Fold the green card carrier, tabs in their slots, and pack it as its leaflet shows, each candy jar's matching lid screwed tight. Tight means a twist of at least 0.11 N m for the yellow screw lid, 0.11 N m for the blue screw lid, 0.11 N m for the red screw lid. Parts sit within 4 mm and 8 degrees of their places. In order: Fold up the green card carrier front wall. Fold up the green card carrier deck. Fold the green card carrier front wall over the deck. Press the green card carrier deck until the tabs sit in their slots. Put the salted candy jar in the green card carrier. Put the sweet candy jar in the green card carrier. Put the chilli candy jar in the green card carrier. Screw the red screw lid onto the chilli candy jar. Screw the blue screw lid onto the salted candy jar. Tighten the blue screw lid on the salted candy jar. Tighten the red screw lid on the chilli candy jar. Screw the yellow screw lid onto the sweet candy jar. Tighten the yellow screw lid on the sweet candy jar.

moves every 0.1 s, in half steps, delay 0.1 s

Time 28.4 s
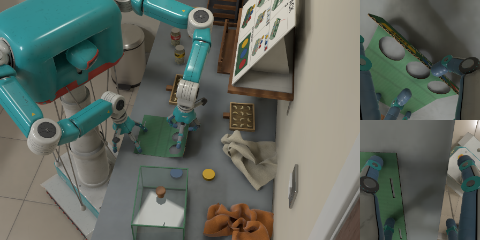C550 R452855523522598497444515581126t500428624i572500623m500572623r429500624e393787472 L501843526492600501598508483036t500523609i595500610m500473611r405500610e518771594

L478520504
Rr513500504 L486514503t500498500
Rt500510503 Lt500501501
Rr512500504 Lt500503502
Rt500509503 Lt500504502
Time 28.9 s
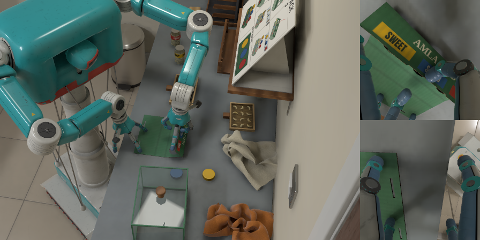C550 R452855523522598497444515581126t500429624i572500623m500572623r430500624e393787472 L498846527492600502598509483033t500520609i595500610m500473611r405500610e518773593

Rr511500503 Lt500504502
Rt500508502 Lt500504502
Rr510500503 Lt500504502
Rt500507502r510500503 Lt500503501
Rr509500503 L506494500500498500500
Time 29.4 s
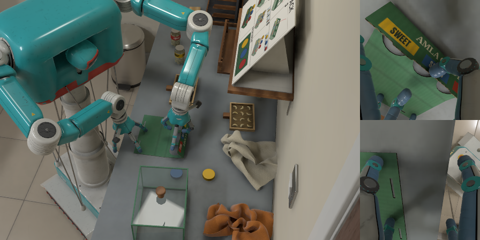C550 R452855523522598497443515581126t500428624i572500623m500572623r429500624e393787472 L498846527491600502598509483040t500527611i595500610m500473611r405500610e518773593

Rr509500502 L516482498t500501500
Rt500507502 L526474496
Rt500506502r508500502 L534476494
R497516497 L534474494500498500500
Rr507500503 L530464495501494502500t500499500
